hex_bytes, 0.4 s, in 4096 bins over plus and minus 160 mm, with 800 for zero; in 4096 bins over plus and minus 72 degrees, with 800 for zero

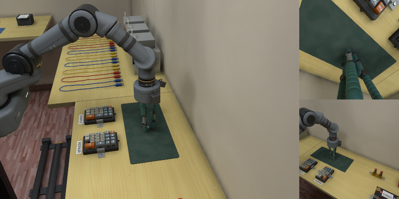R -14 668 840, 0 100 0, -100 0 -1, 21. Base. Camera 687, 0 54 84, 100 1 0

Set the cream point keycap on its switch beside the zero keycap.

82585069380180079DDE7800800800
